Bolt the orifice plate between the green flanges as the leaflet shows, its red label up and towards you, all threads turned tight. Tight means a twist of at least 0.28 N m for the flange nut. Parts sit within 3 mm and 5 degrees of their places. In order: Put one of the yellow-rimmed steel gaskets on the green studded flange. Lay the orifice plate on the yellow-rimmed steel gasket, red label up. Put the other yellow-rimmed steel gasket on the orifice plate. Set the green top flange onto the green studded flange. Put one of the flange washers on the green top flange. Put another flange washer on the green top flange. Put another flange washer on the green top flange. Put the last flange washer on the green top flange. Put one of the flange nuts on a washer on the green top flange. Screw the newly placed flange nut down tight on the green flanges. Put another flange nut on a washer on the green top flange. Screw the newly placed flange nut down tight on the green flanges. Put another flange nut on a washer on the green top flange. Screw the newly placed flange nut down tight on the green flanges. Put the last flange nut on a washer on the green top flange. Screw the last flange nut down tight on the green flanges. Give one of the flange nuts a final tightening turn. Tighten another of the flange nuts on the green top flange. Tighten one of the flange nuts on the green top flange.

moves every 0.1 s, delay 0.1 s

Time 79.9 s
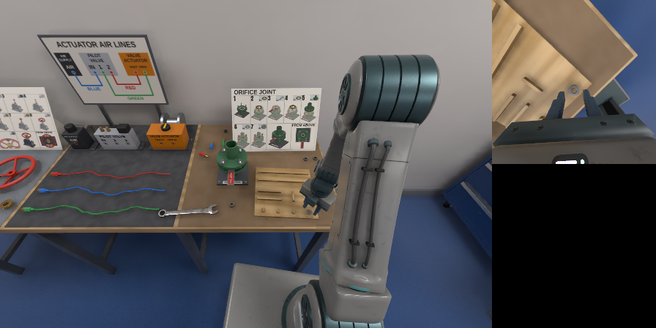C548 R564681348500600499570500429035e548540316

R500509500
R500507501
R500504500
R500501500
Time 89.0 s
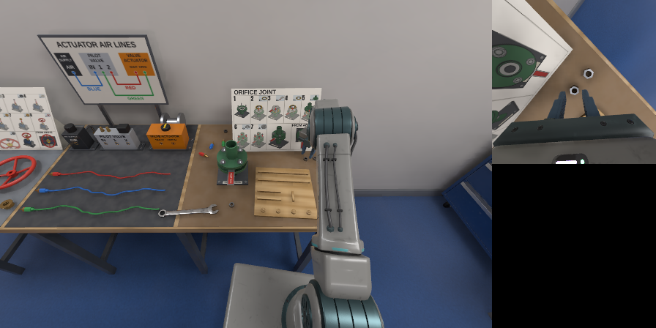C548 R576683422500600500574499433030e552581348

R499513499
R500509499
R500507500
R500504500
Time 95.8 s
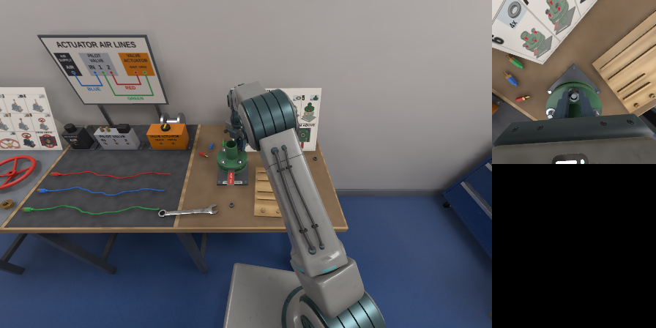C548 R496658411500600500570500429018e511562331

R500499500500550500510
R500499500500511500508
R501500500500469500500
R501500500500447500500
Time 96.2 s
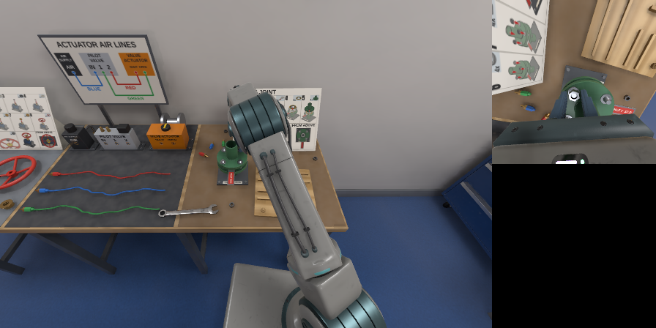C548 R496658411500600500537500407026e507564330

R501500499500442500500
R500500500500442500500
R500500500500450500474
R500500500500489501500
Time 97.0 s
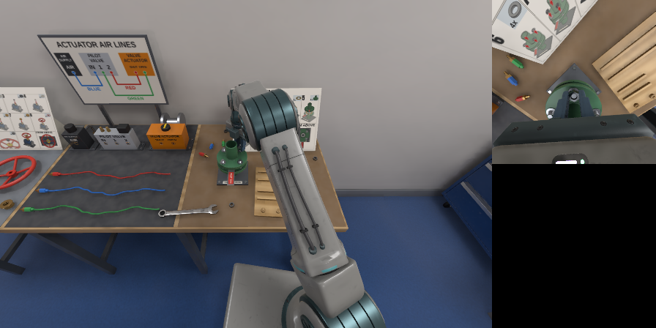C548 R496658411500600500571500429018e512562332

R500500500499550500510
R500500500500512500508
R500500500500470500500
R501499500500447500500e511497503
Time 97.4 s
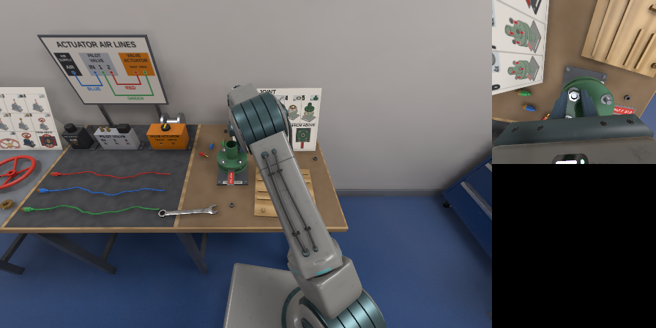C548 R496659411500600500536500407026e508564330

R501500500501442500500
R500500500501442500500
R500499500500449500474
R500499500500488500500
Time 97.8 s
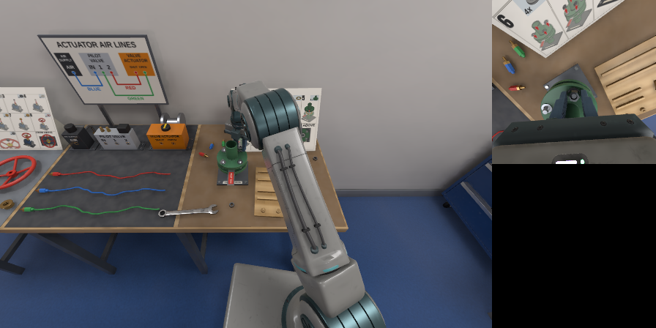C548 R496659411500600500593500463021e513562332

R500500499500531500500
R500500499500554500500
R500500499499558500500
R500500499499558500500
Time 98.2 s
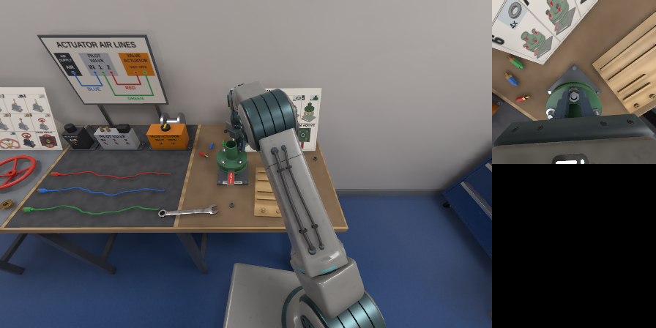C548 R497659411500600500570500429018e511562331

R500500500500550500510
R500500500500512500508
R500500500500469500500
R501500500500446500500
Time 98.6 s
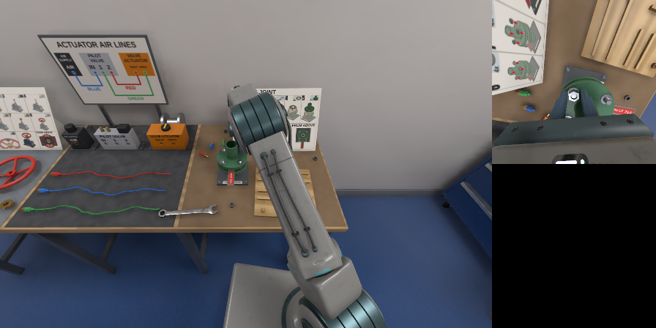C548 R496659411500600500537500407026e507564330

R501499500500442500500
R500499500500442500500
R500499500500450500474
R500500500500489500500
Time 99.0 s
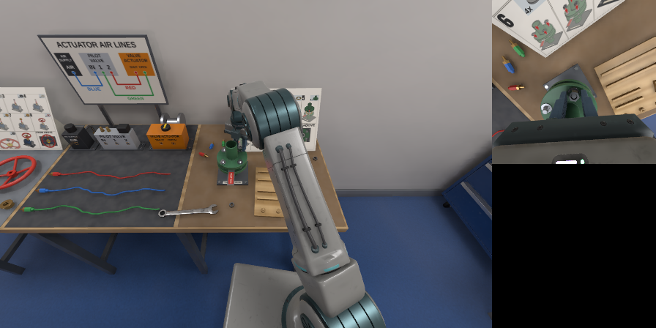C548 R496659411500600500593500464020e513562332

R500500500500531500500
R500500500500553500500
R500500500500558500500e482503494
R500500500500558500500
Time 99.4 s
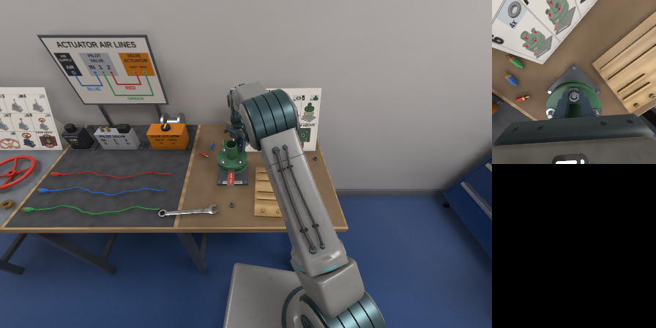C548 R496659411500600500570500429018e512563332

R500500500500550500510
R500500500500511500508
R501500500500469500500
R501500500500447500500
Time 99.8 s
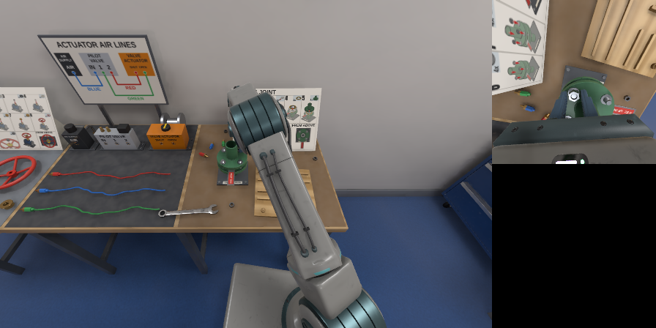C548 R496659411500600500537500407026e507564330

R501500500501443500500
R500500500501442500500
R500499500500446500500
R500499500500465500500
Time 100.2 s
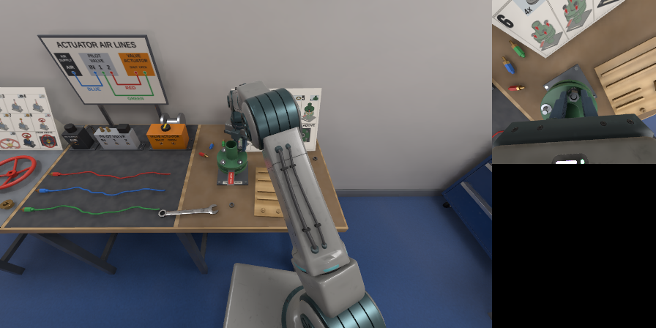C548 R497659411500600500593500464026e513562332

hold
R499500499500498500500
hold
R500500500500504500474
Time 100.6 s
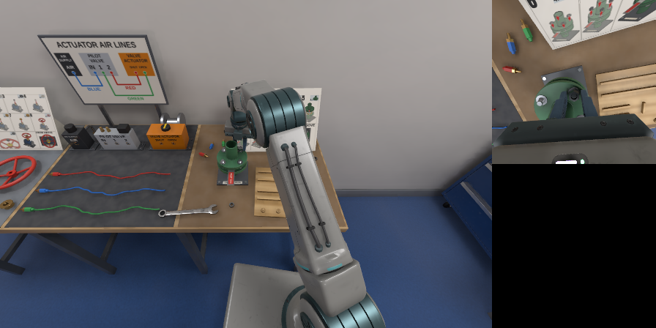C548 R496659411500600500599500484026e516562333

R501500500500523500500
R500500500499544500500
R500500500499556500500
R500500500500558500500
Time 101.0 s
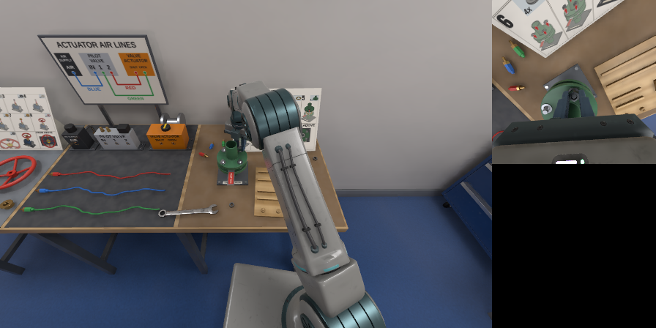C548 R496659411500600500584500445018e513562332

R500500500500558500500
R500500500500550500510
R500500500500511500508
R500500500500469500500e505499501
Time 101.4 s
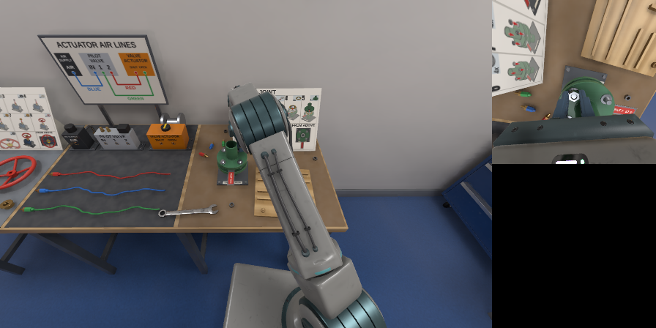C548 R496659411500600500526500403029e507564330

R502500500501447500500
R500500500501442500500
R500499500500442500500
R500499500500450500474
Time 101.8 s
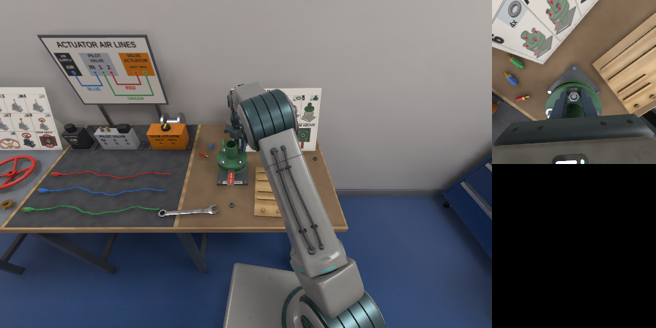C548 R496659411500600500584500446026e511562331

R501500500500489500500
R500500500500531500500
R500500500499553500500
R500500500499558500500
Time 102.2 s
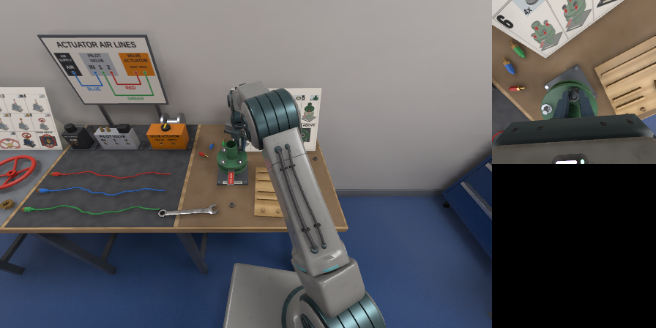C548 R497659411500600500584500445018e513562332

R500500500500558500500
R500500500500550500510
R500500500500511500508
R500500500500469500500
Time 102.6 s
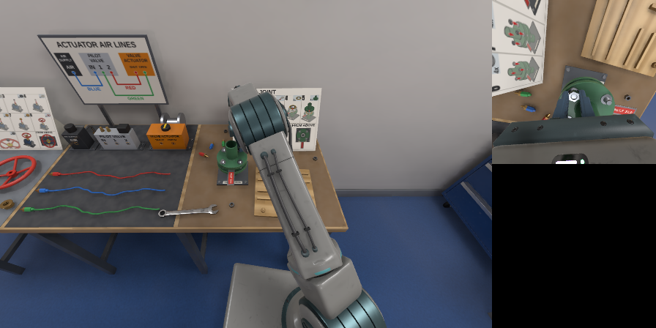C548 R496659411500600500526500403028e507564330

R501500500501447500500
R501500500501442500500
R500500499500442500500
R500499500500450500474
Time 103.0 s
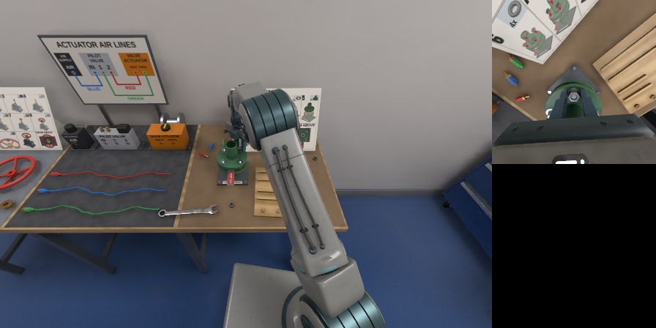C548 R497659411500600500584500446026e512562332

R500499500500489500500
R500499500500531500500
R500499500500553500500e483503495
R500499500500558500500
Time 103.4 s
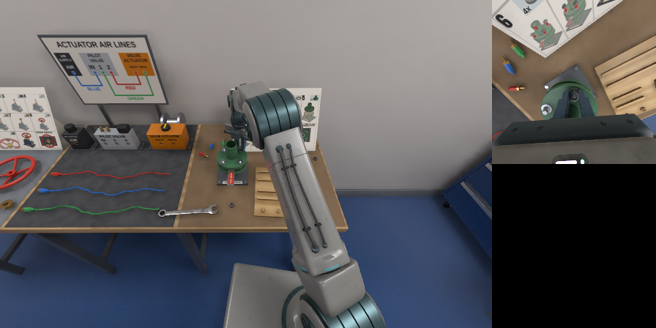C548 R496659411500600500584500445018e514562332

R500499500500558500500
R500499500500550500510
R500499500500511500508
R501500500500469500500
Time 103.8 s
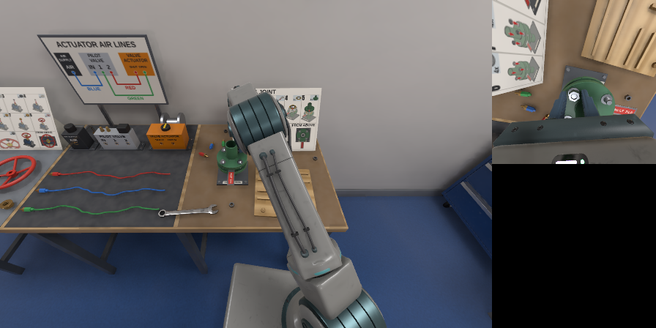C548 R496659411500600500525500403028e507564330

R501500500500447500500
R501500500500443500500
R500500500500442500500
R500500500500449500474
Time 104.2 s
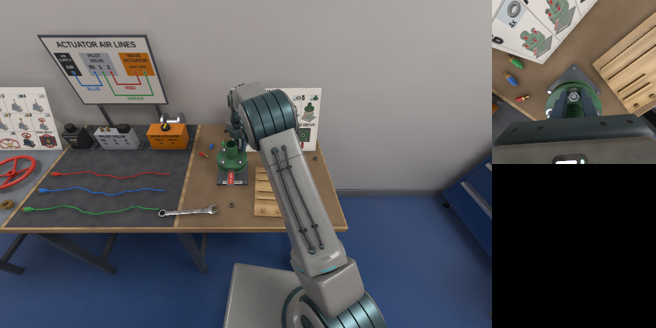C548 R497659411500600500584500445026e512563332

R500500500500488500500
R500500499500531500500
R500500499500554500500
R500500499500558500500
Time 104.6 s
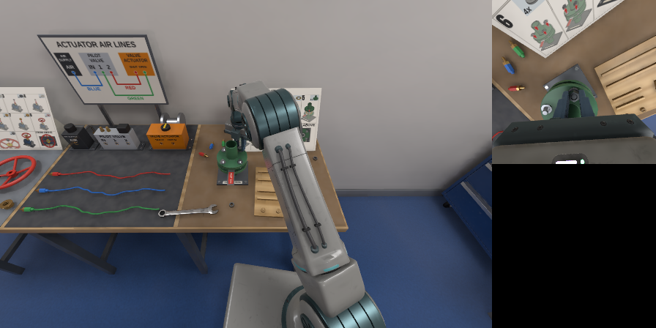C548 R497659411500600500584500445018e513562332

R500500499500558500500
R500500500500550500510
R500500500500511500508
R500500500500469500500
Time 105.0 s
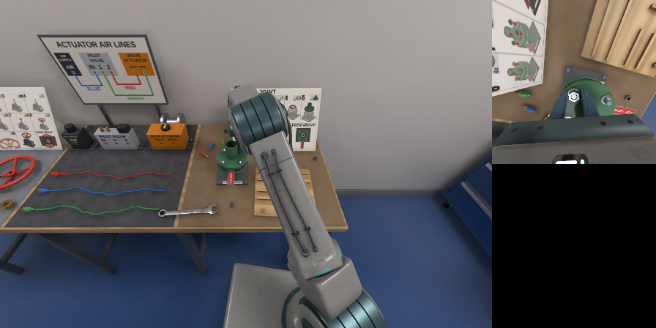C548 R496659411500600500526500403028e507564330

R501499500500447500500e511497503
R501499500500442500500
R500500500500442500500
R500500500500450500474
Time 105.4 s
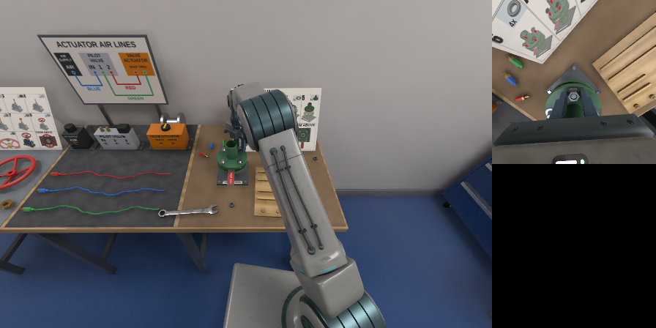C548 R497659411500600500584500446026e511563332

R500499500500489500500
R500499500500531500500
R500499500500553500500
R500500500500558500500
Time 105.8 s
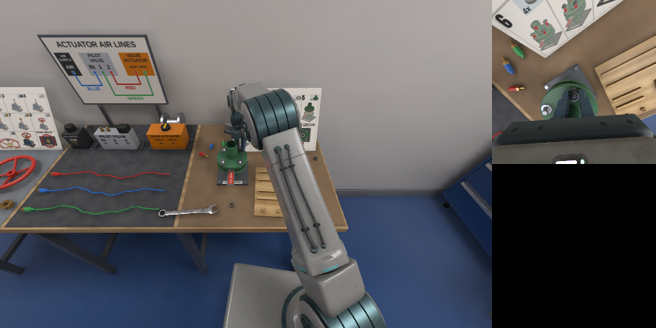C548 R497659411500600500584500445018e513562332

R500500500500558500500
R500500500500550500510
R500499500500511500508
R501500500500469500500
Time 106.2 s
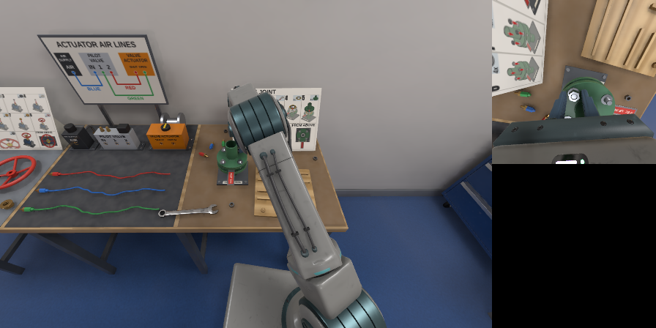C548 R496659411500600500526500403028e507564330

R501500500500447500500
R500500500500443500500
R500499500501442500500
R501499500501446500500
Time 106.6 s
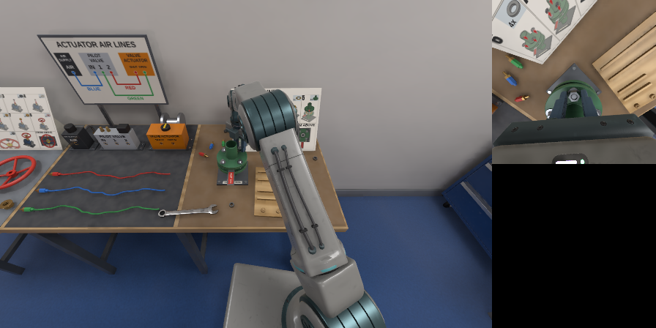C548 R496659411500600500584500445026e512563332

R501499499500465500500
hold
R499500500
R500500500500500500500
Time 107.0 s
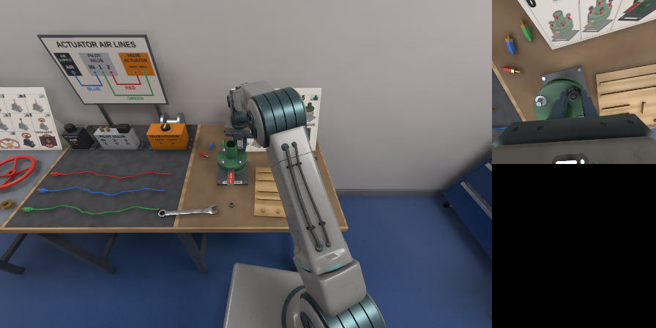C548 R497659411500600500599500484026e516562333

hold
hold
R500500500500524500474
R500500500500547500500
R500500499499557500500
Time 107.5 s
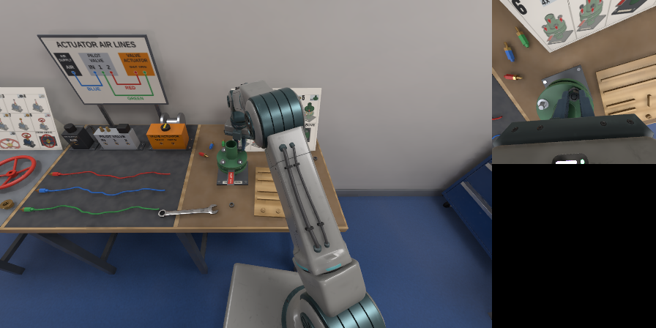C548 R496659411500600500593500463019e515562332

R500500500499557501500e482504495
R500500500500558500500
R500500500500550499510
R500500500500511500508
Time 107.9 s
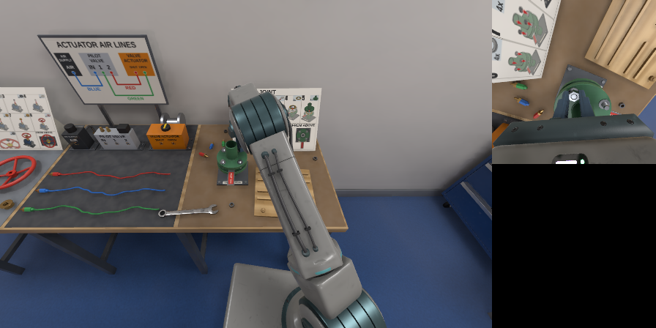C548 R497659411500600500536500407018e508564331

R500500500500469500500
R501500500501447500500
R501500500501442500500
R500500500500442500500
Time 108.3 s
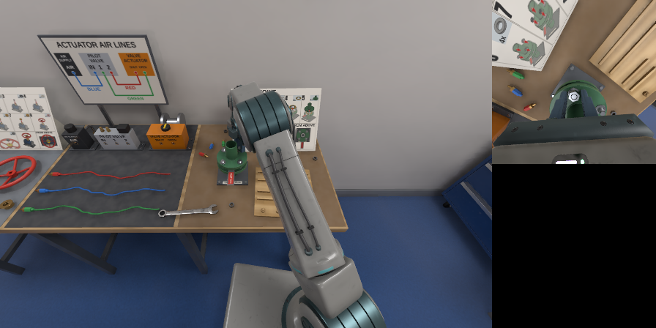C548 R496659411500600500571500429026e509563331

R500499500500450500474
R500499500500489500500
R500500500500531500500
R500500499500553500500
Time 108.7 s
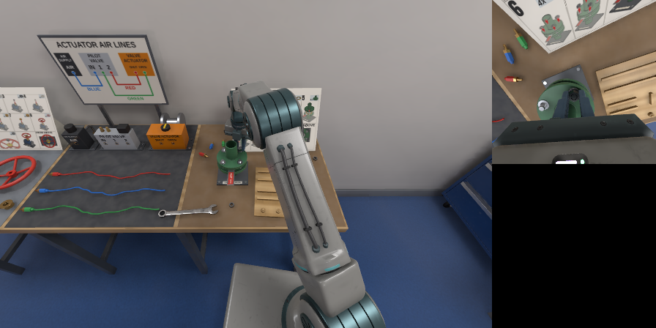C548 R496659411500600500593500462019e514562332

R500500499499558500500
R500500500499558500500
R500500500500550500510
R500500500500511500508
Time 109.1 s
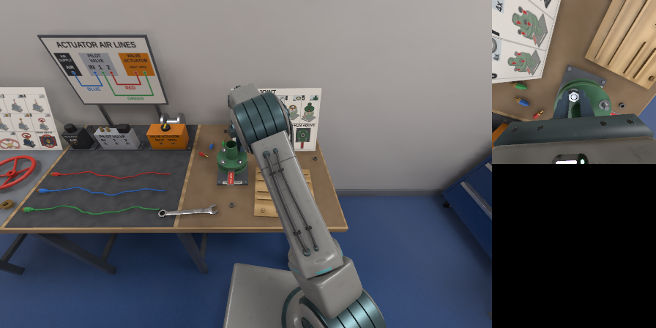C548 R496659411500600500536500407018e508564331

R500500500500469500500
R501499500500447500500
R501499500501442500500
R500500500501442500500
